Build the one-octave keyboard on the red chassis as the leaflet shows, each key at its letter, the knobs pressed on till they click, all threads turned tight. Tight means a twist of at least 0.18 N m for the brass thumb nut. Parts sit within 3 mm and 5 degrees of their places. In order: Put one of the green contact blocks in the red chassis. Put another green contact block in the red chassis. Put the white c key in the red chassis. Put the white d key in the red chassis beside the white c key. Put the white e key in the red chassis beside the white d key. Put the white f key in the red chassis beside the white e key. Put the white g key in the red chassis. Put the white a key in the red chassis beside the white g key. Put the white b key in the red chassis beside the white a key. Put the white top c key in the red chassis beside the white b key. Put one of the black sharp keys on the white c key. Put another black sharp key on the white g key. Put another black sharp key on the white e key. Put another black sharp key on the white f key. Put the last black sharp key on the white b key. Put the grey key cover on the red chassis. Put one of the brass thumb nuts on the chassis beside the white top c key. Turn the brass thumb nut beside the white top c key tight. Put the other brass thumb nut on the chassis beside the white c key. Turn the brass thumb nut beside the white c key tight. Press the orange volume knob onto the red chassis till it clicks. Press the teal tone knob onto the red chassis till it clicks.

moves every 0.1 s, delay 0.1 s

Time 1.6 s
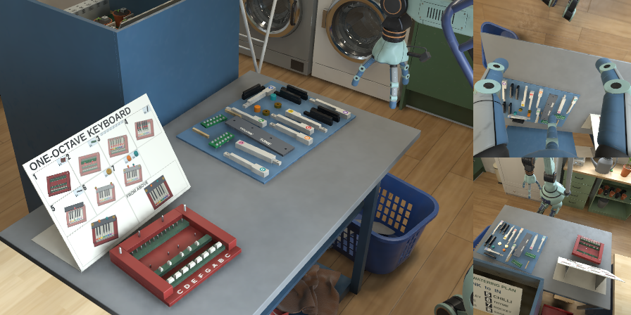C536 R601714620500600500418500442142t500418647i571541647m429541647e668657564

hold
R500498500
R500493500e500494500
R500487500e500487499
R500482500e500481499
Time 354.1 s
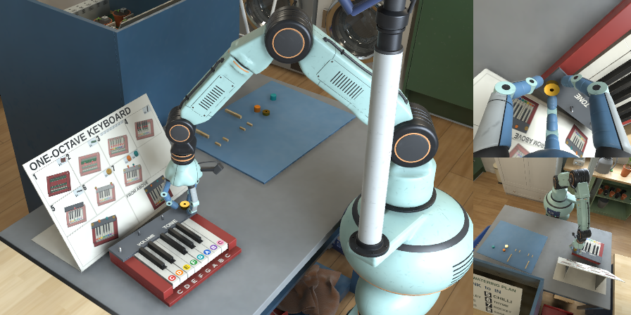C536 R468773565500600500476500403034t500475646i522513646m478512646e529648563

R500500500501440500500
R500500500500440500500
R500500500500440500500t500504500i497498500m504498500
R500500500501441500500
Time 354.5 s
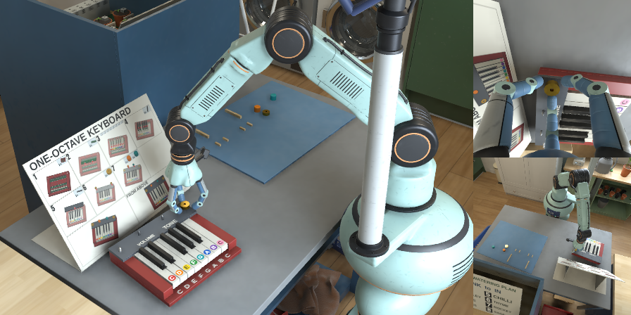C536 R468773565500600500560500420034t500475646i522513646m479512646e529648562

R500500500501444500500t500504500i497498500
R500500500500465500500t500504500i497498500m504498500
R500500500500488500500t500504500i497498500m504498500
Rt500504500i497498500m504498500
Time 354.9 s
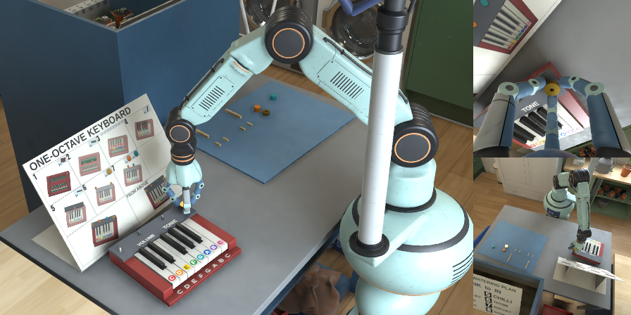C536 R468773565500600500596500472024t500480646i518510646m483510646e529648562

Rt500499500i496498500m499500500
Rt500504498i496498498m505497497
Rt500510495i488493494m513492493
Rt500513494i486492492m516491491
Rm515491492
R500499500500504500500
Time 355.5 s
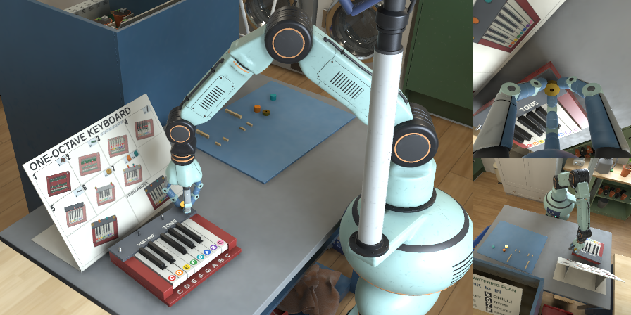C536 R468773565500600501596500473020t500482646i516509646m485509646e529648562

R500499500500524500500
R500499500500547500500
R500499500499558500500t500512495i486492492m514490492
R500500500499559500500t500514493i483491490m516488490
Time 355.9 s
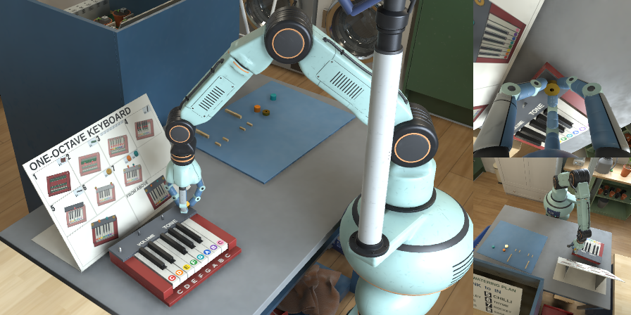C536 R468773565500600501574500433020t500482646i516509646m486509646e529648562

R500500501500560500500t500516492i481490489m518487489
R500499501500560500500i481490488m519487488
R500499500500559500500t500516492m519486488
R500499500500560500500
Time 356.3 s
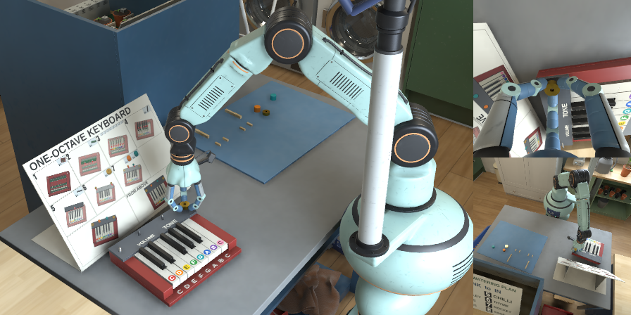C536 R468773565500600500494500400019t500483646i515509645m486510646e529648562

R500499500500560501500
R500499500500560501500
R501499500499560500500
R500500500499559500500
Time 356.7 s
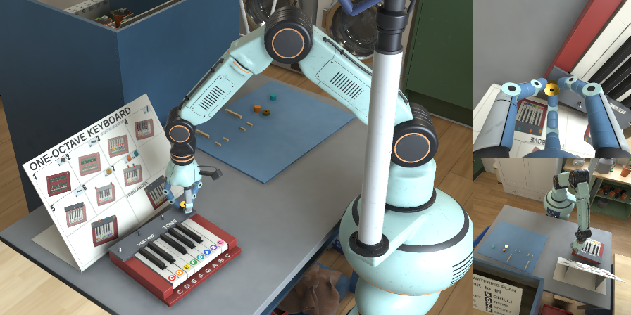C536 R468773565500600500418500442019t500483646i515509645m486509646e529648562

R500500500499559500500
R501499500500559500500
R501499500500560500500
R500500500500559501500
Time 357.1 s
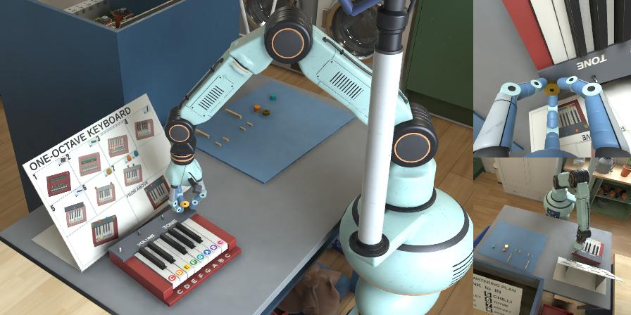C536 R468773565500600500404500527019t500483646i515509645m486509646e529648563

R500499500500560501500i482489489m518485488
R500499500499559501500
R500500500499560500500
R500500500500560500500
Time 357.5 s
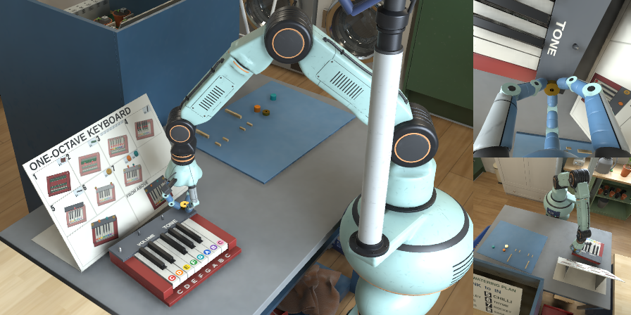C536 R468773565499600500460500592019t500483646i515509645m486509646e529648563

R500500500500560500500
R500499500500560501500
R500500500500560501500
R500500500500560500500
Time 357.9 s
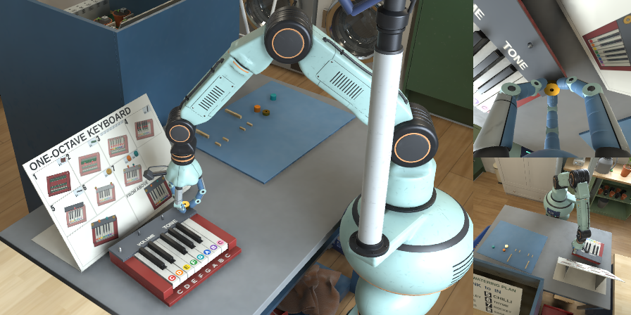C536 R468773565499600500547500588019t500483646i515509645m486509646e529648562

R500500500500559500500
R500500500500556500500t500513494i486491492m514489491
R500500500500535501500t500504499i495497498m505496498
R500500500500513500500t500499500i501501500m499500500
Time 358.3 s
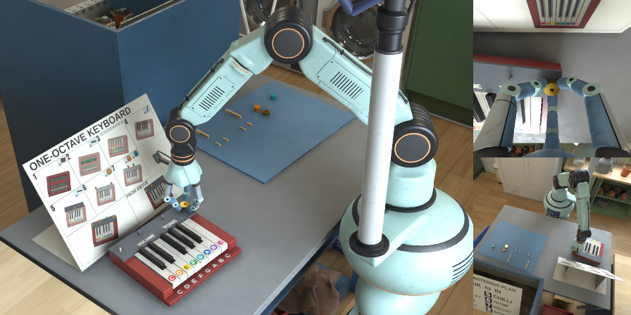C536 R468773565500600500596500527019t500482646i516509645m486509646e529648562

Rt500497500i502502500m497501500
Rt500496500i503503500m496502500
Rt500496500
Rt500497500i501501500m497501500
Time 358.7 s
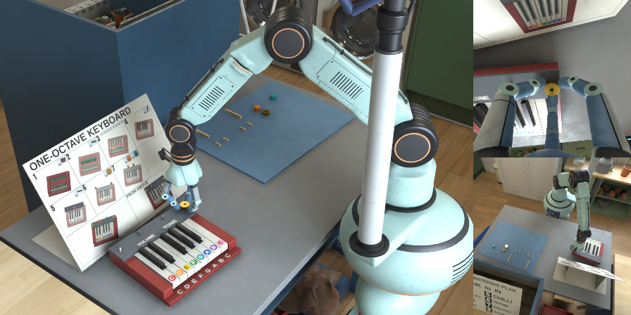C536 R468773565500600500598500522026t500479646i518511646m483511646e529648562

hold
R499500500500496500500
R499500500500476500500
R500500500501454500500
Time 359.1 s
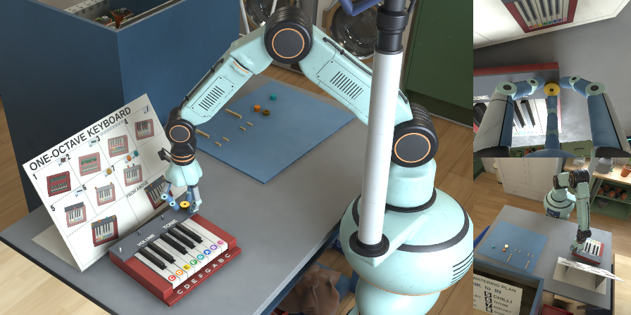C536 R468773565500600500596500528030t500477646i519511646m481512646e529648562

R500500500501443500500
R500500500500441500500
R500500500500442500500
R500500500500441500500
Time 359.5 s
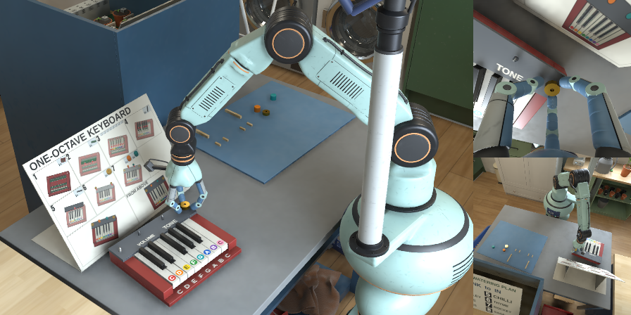C536 R468773565499600500544500590030t500477646i519511646m481511646e529648562

R501500500500441499500
R501500500500441499500i501500500m499501500
R500500500500442500500t500499500i502501500m498501500
R499500500500442500500
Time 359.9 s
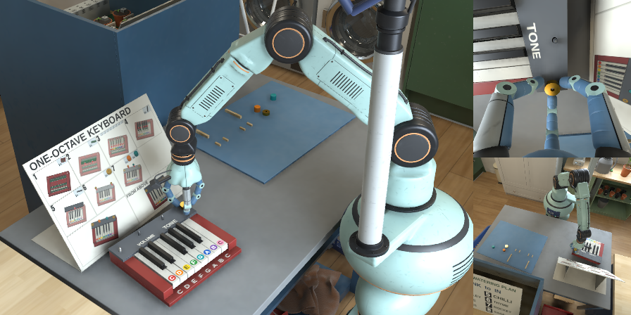C536 R468773565500600500459500591030t500477646i519511646m480512646e529648563

R500500500500441500500
R500500500500441500500i501500501
R500500500501441500500
R500500500501442500500
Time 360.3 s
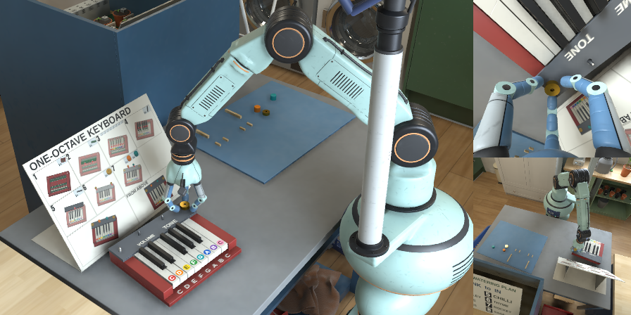C536 R468773565499600500404500527033t500476646i521512646m479512646e529648563

R500500500500441499500
R500500500500441499500
R500501500500441500500
R500501500501442500500
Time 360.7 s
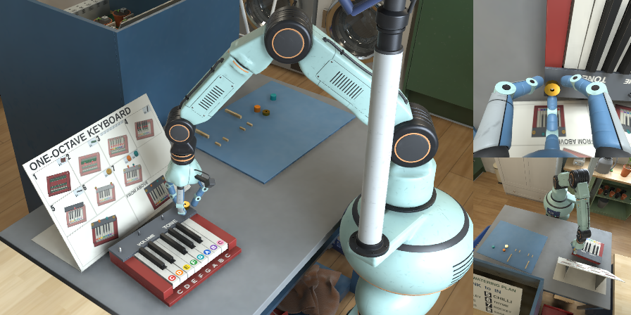C536 R468773565500600499418500443033t500476646i521512647m479512646e529648563

R500500500501442500500i501500500
R500500500500441500500
R500500500500441500500
R500500500501442500500t500504500i496498500m503498500
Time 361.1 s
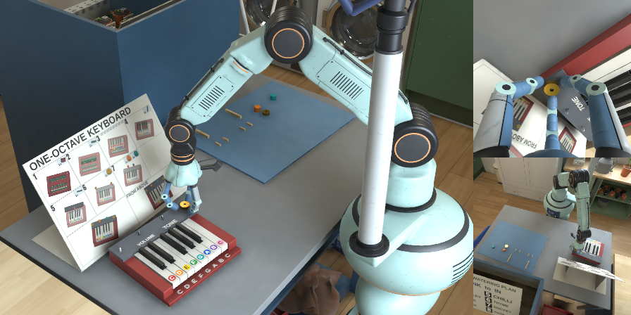C536 R468773565500600500492500400033t500476646i521512646m479512646e529648563

R500500500501442500500
R500500500501445500500t500504500i496498500
R500500500500465500500t500504500i496497500m503498500
R500500500500488500500t500504500i496497500m503498500
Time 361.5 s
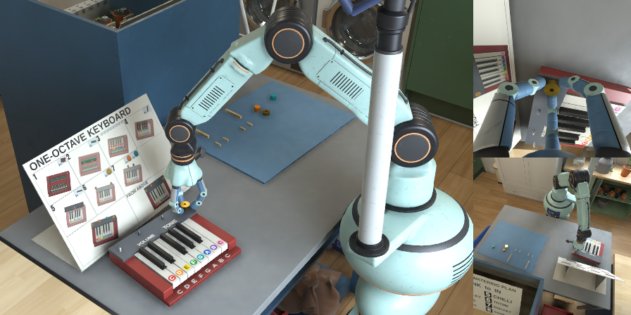C536 R468773565500600501566500425026t500480646i517510646m481511646e529648562

R500501500500498500500t500499500i496497500m503498500
Rt500501500i499499500m501500500
Rt500508497i491495495m508496496
R499501500t500515493i484491490m516491491
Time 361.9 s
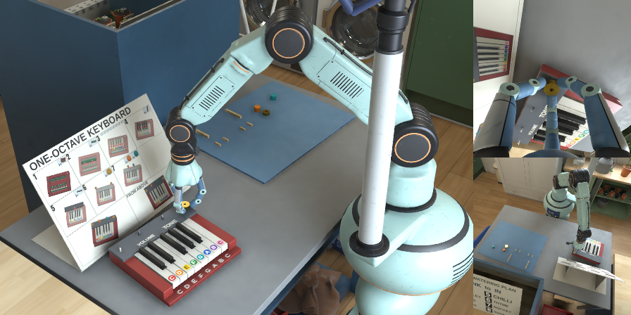C536 R468773565500600500570500428022t500481647i515509647m483509646e529648562

Rt500518491i479488487m520489488
R500500500
R500500500500504500500i480488487
R500500500500523500500
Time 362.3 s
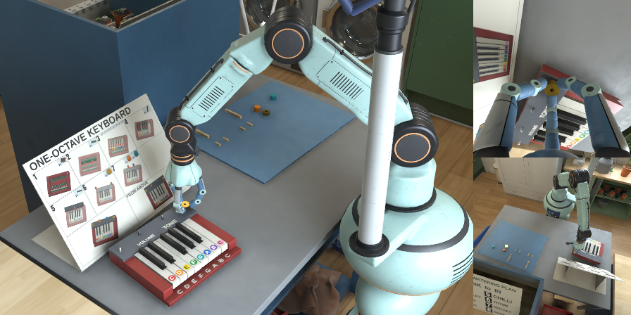C536 R468773565500600500568500427019t500482646i515509646m484509645e529648562

R500500500500544500500
R500500500500554500500
R500500500500556501500
R500500500499556501500
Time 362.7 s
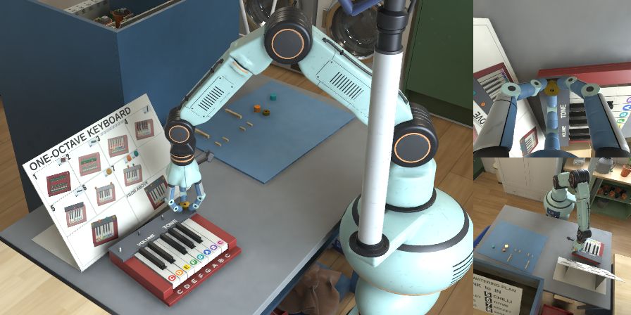C536 R468773565500600501501501400019t500483646i515508646m484509645e529648562

R500500500499556500500
R500500500500556500500
R500500500500557500500
R500500500499556501500
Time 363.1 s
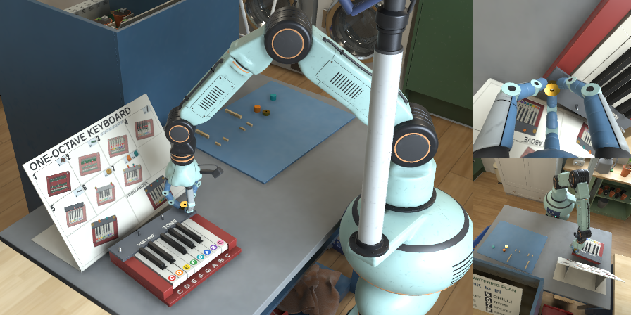C536 R468774565500600500426500432019t500483646i515508646m484509645e529648562

R500500500499556501500
R500500500500556500500
R500500500500557500500
R500500500500556500500
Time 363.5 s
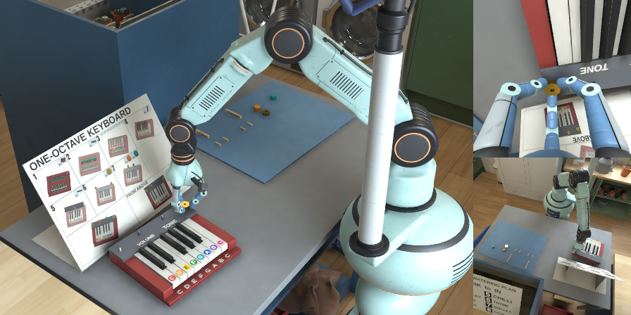C536 R468774565500600500400500509019t500483646i515508646m485509645e529648563

R500500500500557500500
R500500500500557501500
R500500500500552501500
R500500500500532500500i477491487m516486489
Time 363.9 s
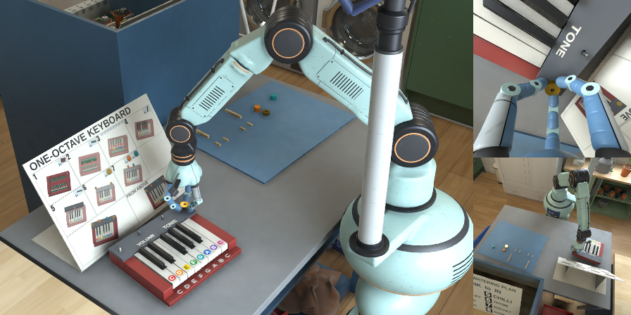C536 R468774565499600500439499580018t500483645i516504646m487513645e529648562

R500500501500512500500i476495487m514483489
Rt500513494i477498490m511482491
Rt500514493i475498488m512481489
R500500501500504500500t500517491i472496485m516479486
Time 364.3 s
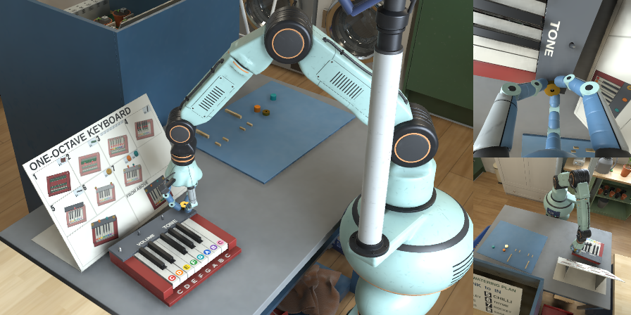C536 R468774565499600500448500586018t500483646i516504646m487512645e529648562

R500500501500524500500t500522487i468493479m521476481
R501500501500542500500i467493479m522476480
R501500501500532501500m522475480
R501500501500512500500t501522487i466495479m521474480
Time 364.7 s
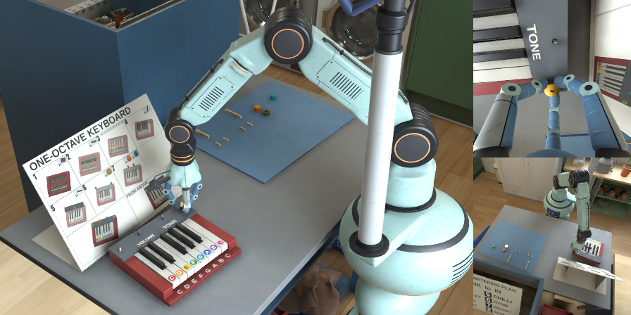C536 R467774565499600500487500599017t500484645i516503645m488513645e529648562

R501500501500503500500
Ri466497479m520472480
hold
R501500501500502500500t501522487i465498479m520471479
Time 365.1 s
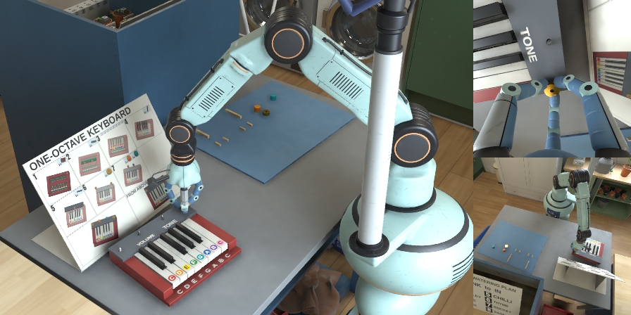C536 R467774565499600500489500599017t500484645i515503645m487513645e529648562

R501500501500513500500
R501500501500522500500
R502500501500517500500t501522487i465499479m520470479
hold
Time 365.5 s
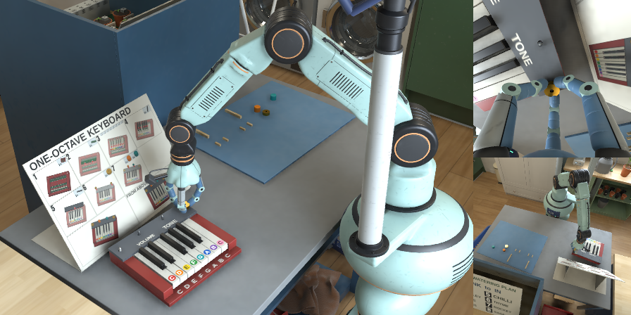C536 R467774565499600500510500600017t500484645i515503645m487512645e529648562

Rt501522487i465501479m519469478
R502500500t501522487
Rt501517491i471499485m517476484
Rt500506497i491499496m507492496
Rt500499500i501500500m499500500
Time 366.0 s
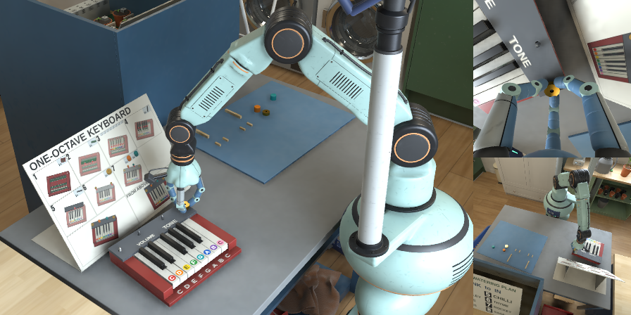C536 R467774565499600500511500599018t500484645i515503645m487513645e529648562

Rt500497500i502502500m497501500
Rt500495500i503503500m495501500
Rt500493500i506508500m492501500
Rt500493501i506509501m494500501
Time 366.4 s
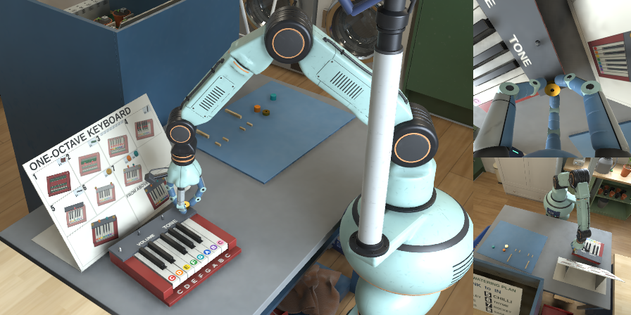C536 R468774565499600500511500599026t500479645i519504645m484514645e529648562

Rt500494501i506509501m496499501
Rt500495501i502506501m498499501
R500498500i500505501
R500494500t500501500i497500499m502498499
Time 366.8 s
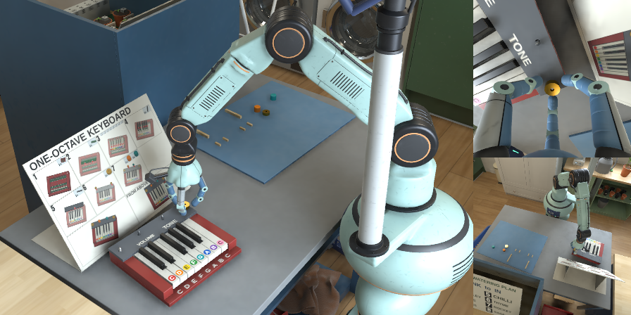C536 R468773565499600500511500599038t500473646i524514646m478514646e530648562

R500488500t500508498i491495497m508495497
R500484502t500510497i489492495m511493495
R503486508500498500500t500505499i494495498m506496498
R507492517500496500500t500497501i503501501m496502501
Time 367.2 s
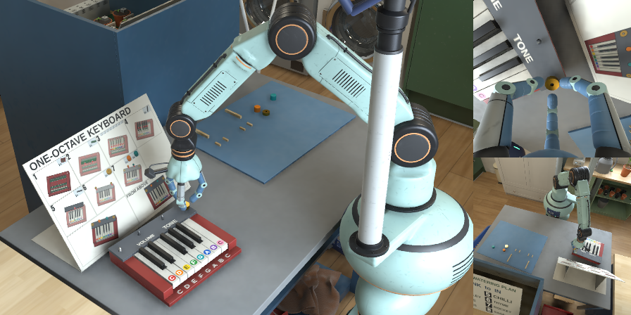C536 R468768566499600500511500599020t500480644i515509643m486508643e532644563

R513497531500494500500t500492503i509505504m489506504
R518499543500492500500t500493502i509505503
R522500551500490499500
R523500554500489499500
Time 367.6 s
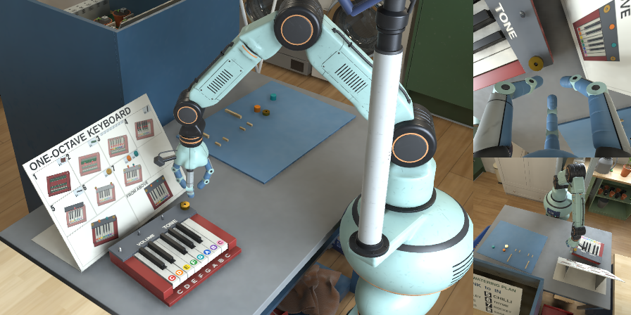C536 R474767580499600500500500600037t500473647i523513646m477513646e537642571

R524500556500489500500
R524500556501489500500
R525500556501488499500
R524500555501488499500
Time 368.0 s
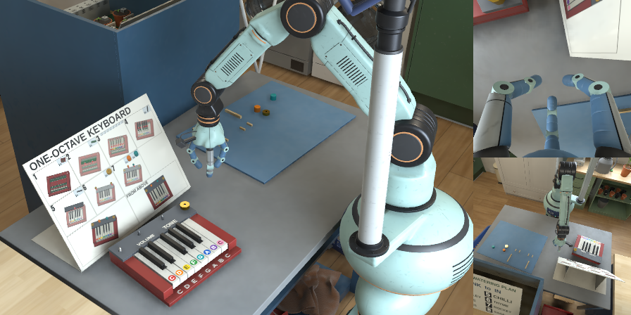C536 R485767605499600500483500599040t500472647i524514646m476514647e542641583

R523500556500489500500
R523500555500489500500
R524500556501489500500
R524500555501489499500
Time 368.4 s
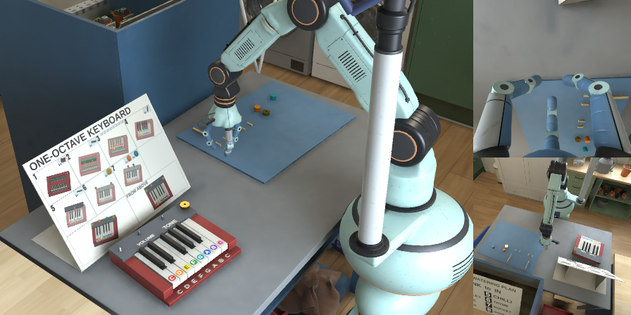C536 R495767629499600499467501594040t500472647i524514646m476514647e548643595

R524500555501489499500
R524500556501488500500
R523500555500488500500
R523500555500489500500
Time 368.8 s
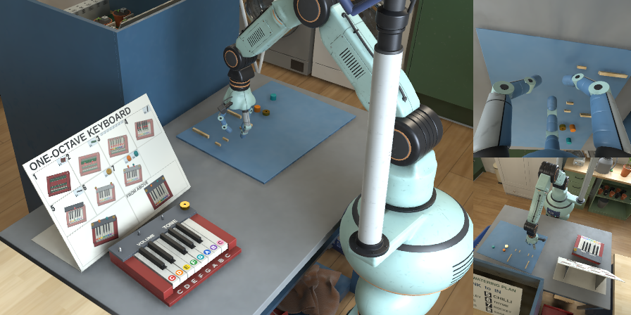C536 R506767653499600499451500587040t500472647i524514646m476514647e553648607

R523500555501489500500
R524500556501489500500
R524502555501489499500
R524505555501489499500
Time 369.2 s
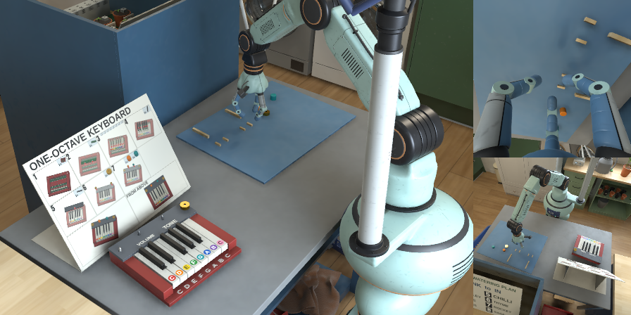C536 R516767677499600499437501578040t500472647i524514646m476514647e558657619

R521513551501490500500
R519522545501491500500
R513528532500494500500
R507528518500496500500
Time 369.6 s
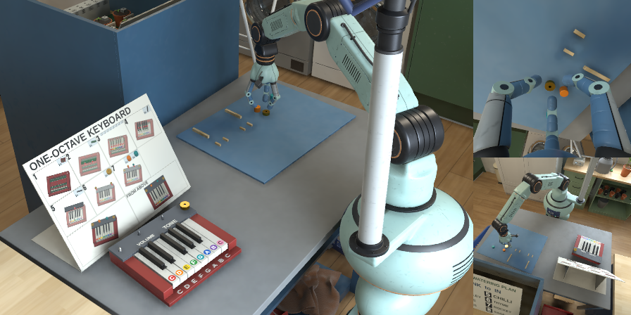C536 R525774697500600498426501568040t500472647i524514646m476514647e561673630

R503520508
R500511502
R500504500
hold
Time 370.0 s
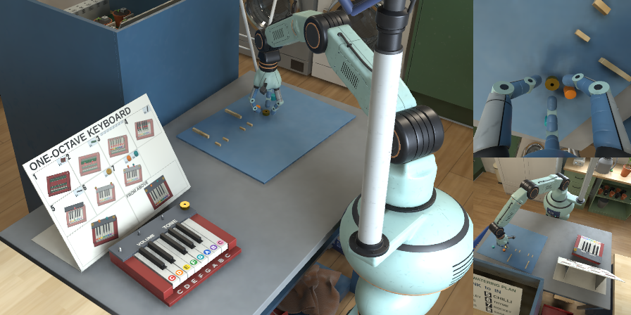C536 R526781701500600498425501566040t500472647i524514646m476514647e561678632

R500500500
hold
hold
R499501499501500500500
R499503499
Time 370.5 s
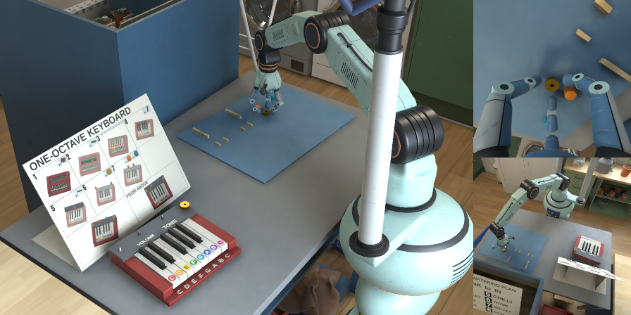C536 R526781701500600499425501566040t500472647i524514646m476514647e561678632

R499504499
R500504500
R500504500
R500504500
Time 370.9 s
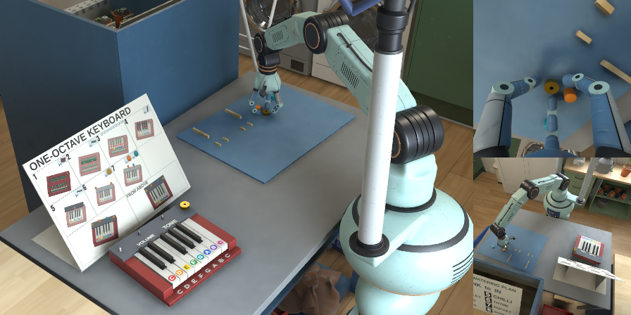C536 R526783700500600499425500566040t500472647i524514646m476514647e561678632

R500502500
hold
Rt500505500i496498500m504498500
hold
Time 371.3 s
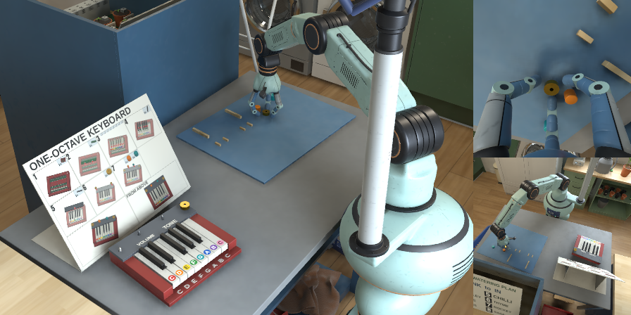C536 R526784700500600499425500566038t500473647i524513646m477513647e561679632

Rt500505500i496498500m504497500
Rt500505500i496498500m504497500
Rt500505500i496498500m504497500
Rt500505500i496498500m505498500
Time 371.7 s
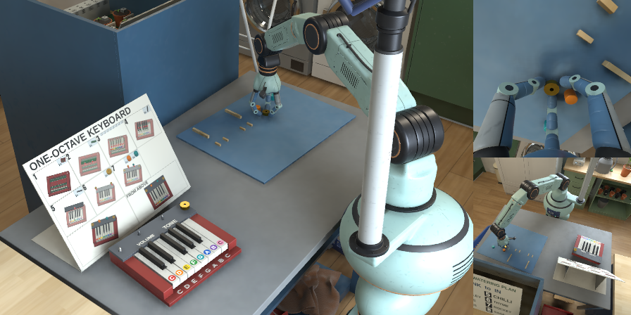C536 R526784700500600499425500566026t500480647i519511647m482510647e561679632

Rt500505500i496498500m505498500
Rt500500499i496498500m501500500
Rt500504498i496497498m505497498
Rt500511495i488493493m513492493
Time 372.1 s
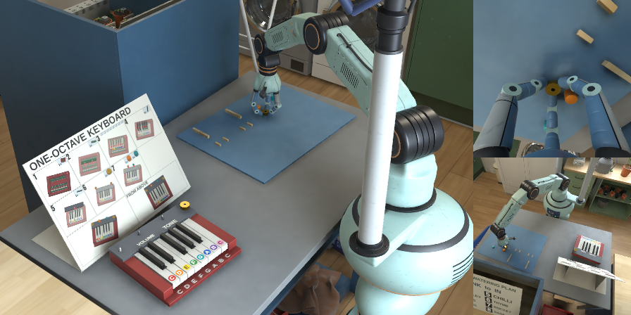C536 R526783700500600500425500566022t500482647i517510647m483510647e561678632

Rt500516493i482490489m520488488
Rt500512494i485492492m516491491
hold
R500497500
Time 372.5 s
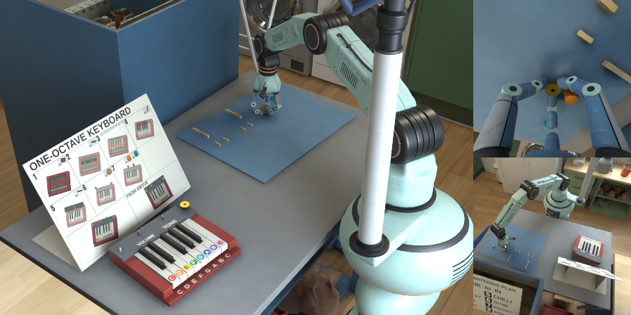C536 R526784700500600499425500566019t500484646i516509646m484509647e561679632

R500493500t500511495m516490491
R500487500
R500483500
R500485500
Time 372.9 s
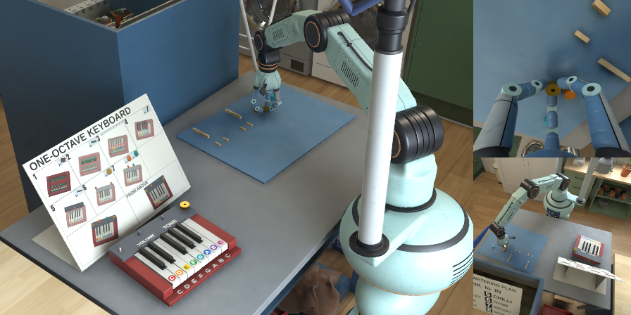C536 R526779700500600500425500566019t500483646i516509646m484509647e561675632

R500491500
R500496500
hold
hold
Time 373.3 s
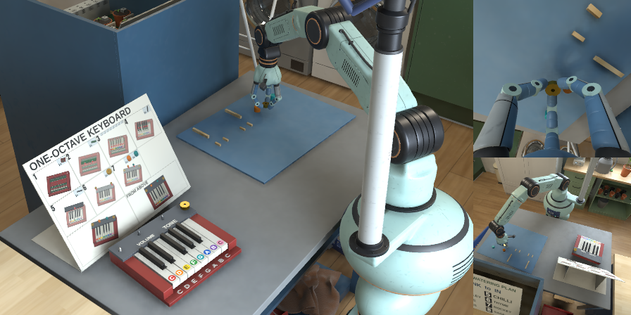C536 R526776700500600499425500566019t500483646i516509646m484509647e562674631

R499497496500498500500
R497493491500495500500
R491485478500487500500
R485480464500479500500
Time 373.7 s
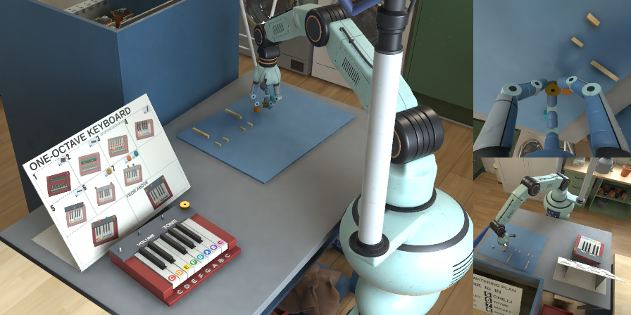C536 R524773696500600499419500558019t500483646i516509646m484509647e561669628

R481480452500473500500t500512494i485492492m517490490
R478484446500469500500t500514493i483491490m519489488
R477491445500468500500t500515493i481490489m521488487
R476497444499467500500t500516492i480490488m522487486
